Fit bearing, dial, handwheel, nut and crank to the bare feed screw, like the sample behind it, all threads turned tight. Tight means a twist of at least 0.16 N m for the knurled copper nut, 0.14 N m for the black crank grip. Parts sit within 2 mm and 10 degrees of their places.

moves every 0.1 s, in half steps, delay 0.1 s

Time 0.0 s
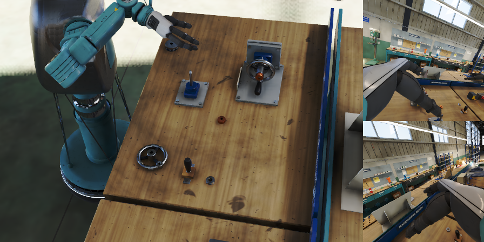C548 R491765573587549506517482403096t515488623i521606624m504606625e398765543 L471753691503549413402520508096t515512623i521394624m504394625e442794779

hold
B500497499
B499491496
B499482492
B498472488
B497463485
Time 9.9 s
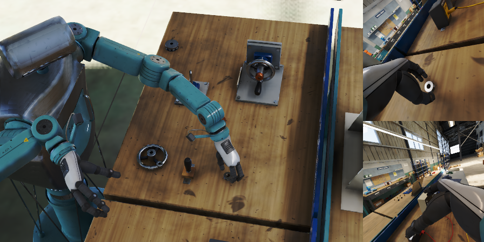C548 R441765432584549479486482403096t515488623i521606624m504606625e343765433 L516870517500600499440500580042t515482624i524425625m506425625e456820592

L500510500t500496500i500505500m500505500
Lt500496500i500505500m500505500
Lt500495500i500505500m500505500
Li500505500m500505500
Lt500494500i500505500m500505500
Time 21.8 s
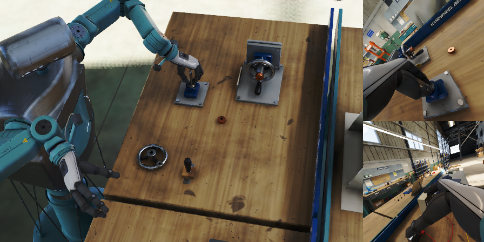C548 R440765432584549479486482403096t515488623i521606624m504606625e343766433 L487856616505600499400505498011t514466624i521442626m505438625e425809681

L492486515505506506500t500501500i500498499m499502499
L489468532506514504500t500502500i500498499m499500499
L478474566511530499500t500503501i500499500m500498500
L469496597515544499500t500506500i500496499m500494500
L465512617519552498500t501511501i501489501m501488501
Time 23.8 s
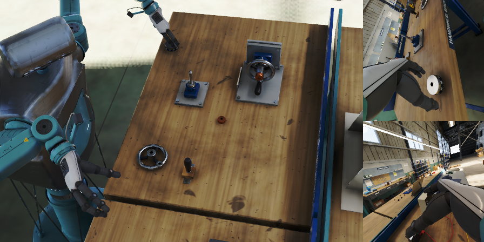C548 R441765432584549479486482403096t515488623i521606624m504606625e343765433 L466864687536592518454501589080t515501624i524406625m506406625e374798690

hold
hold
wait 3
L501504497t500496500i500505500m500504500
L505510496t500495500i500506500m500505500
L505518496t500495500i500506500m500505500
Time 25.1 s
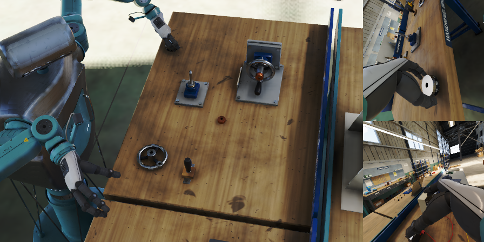C548 R441765432584549479486482403096t515488623i521606624m504606625e343765433 L467870686535592518454500589060t515492624i524418625m506416625e376799690

Lt500496500i500505500m500505500
L500502500t500496500i500500501m500505500
Lt500496500i500499500m500505500
Lt500499500i500501500m501500500
Lt500493499i500505499m500503499
Lt501485498i499509499m500507498
L500496500t501480497i499511498m500510497
L500474500i499511499
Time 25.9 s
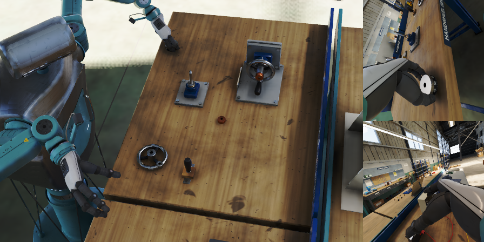C548 R441765432584549479486482403096t515488623i521606624m504606625e343765433 L467870686535592518454500589050t515486624i524421625m506422625e376799691

L501448497t501480497i499512499m500511498
L505422487
L508408470
L515418444500498500500
L521440419500496500500
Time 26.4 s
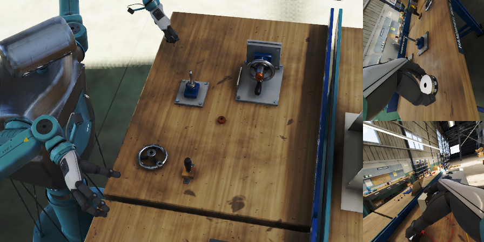C548 R441765432584549478486482403096t515488623i521606624m504606625e343765433 L468852680535592519453500588049t515487624i524422626m506423625e374794690

L528458405500496500500
L528464400500496500500
L528466400
L528466400497496499500
L530466399497494499500
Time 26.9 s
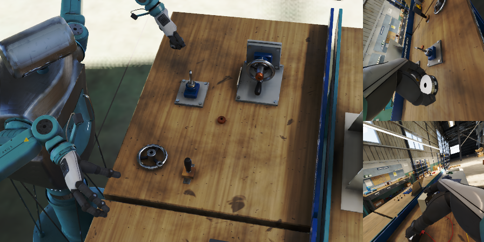C548 R441765432584549478486482403096t515488623i521606624m504606625e343765433 L476843655534592520450500587049t515487624i524422626m506423625e383789691

L527466399
L527466399500496500500
L528468400500496500500
L528468405497494499500
L526470410
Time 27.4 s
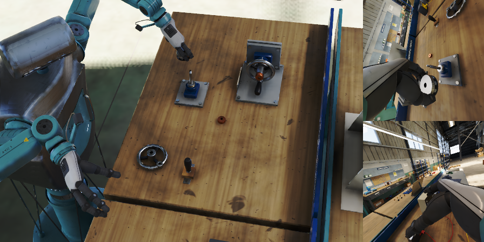C548 R441765432584549478486482403096t515488623i521606624m504606625e343765433 L483834629534592521447500585049t515487624i524422626m506423625e404794689

L521474423500496500500
L515484442
L509496467
L503506488
hold
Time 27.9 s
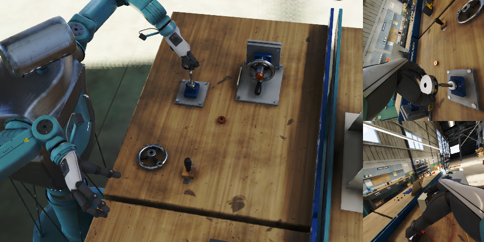C548 R441765432584549479486482403096t515488623i521606624m504606625e343765433 L487832616533592522445500584049t515487624i524422626m506423625e419801684

hold
hold
Lt502479497
hold
hold
L502514499500498500500
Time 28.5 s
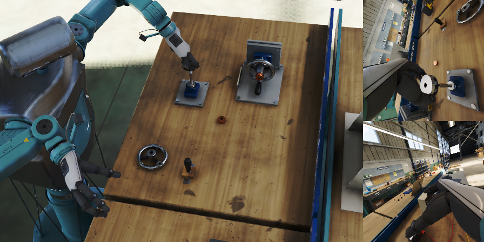C548 R441765432584549479486482403096t515488623i521606624m504606625e343765433 L487832616533592522445500584049t516487624i524422626m506423625e419801684

L504528498500496500500
L504532498500496500500
L502530499
L500530500
L498528501
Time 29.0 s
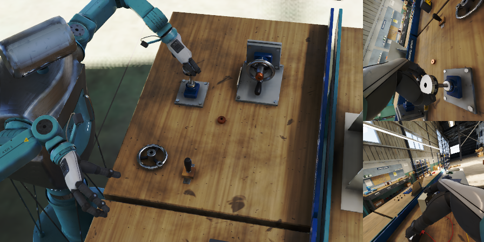C548 R441765432584549479486482403096t515488623i521606624m504606625e343765433 L487840616533592523443500582049t516487624i524422626m506423625e419802685

L497532499
L500538500
L500546500
L500550500
L497540499
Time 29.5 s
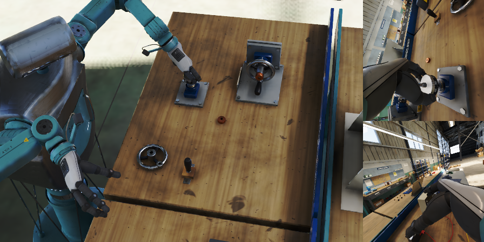C548 R441765432584549479486482403096t515488623i521606624m504606625e343765433 L487852616533592523443500582049t516487624i524422626m506423625e418804685

L498524501
L500510500
hold
hold
hold
Lt500489499i499505499m500505499
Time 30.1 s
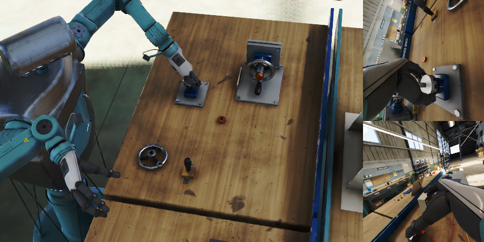C548 R441765432584549479486482403096t515488623i521606624m504606625e343765433 L487855616533592523443500582049t516487624i524422626m506423625e418805685

L500496500t500499500i500500501m500501500
L497472495498498501500t500501500i500499500m500499500
L493450486497492504500t500501500i500499500m500498500
L479450452490476511500t500502500i500498500m500498500e542502480
L465468417483460519500t500505500i500494500m500493500e575520458
L455492397477450522500t499506500i500492500m500491500
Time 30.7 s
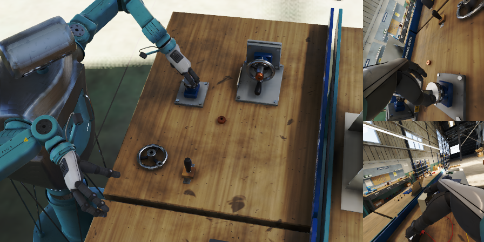C548 R441765432584549479486482403096t515488623i521606624m504606625e343765433 L482846606522595520431500572056t516490625i524418626m506420626e426806680

L451508393473446522500t499504500
L449516393470446521500
L448518392468446517500
L448518392468444513500
L447518393468444511500
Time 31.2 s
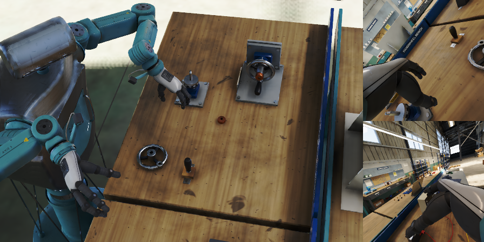C548 R441765432584549478486482403096t515488623i521606624m504606625e343765433 L468850577500600499405501531066t515494625i524412626m506413626e448819657

L445518393464446508500e545550377
L445518393464446504500e542524374
L445518398464446499500e537504367
L447518403468450498500e532478367
L459524424474462497500e523466390
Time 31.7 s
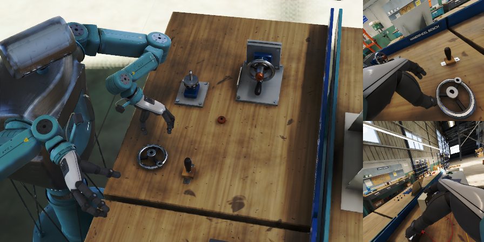C548 R441765432584549478486482403096t515488623i521606624m504606625e343765433 L454854549505595469401500483067t515494625i524412626m506413626e459824623

L473528448482472495500e513470421
L485526474490484498500e506482457
L495518489e504488485
L499510498e503494501
hold
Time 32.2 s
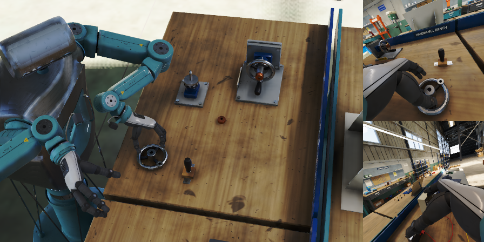C548 R441765432584549479486482403096t515488623i521606624m504606625e343765433 L451860541512592462405500470067t515494625i524412626m506413626e460819611

hold
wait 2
L500504500t500495500i500503500m500505500
L499510498
L499520498t500495500m500505500
L499526498t500496500i500503500m500505500
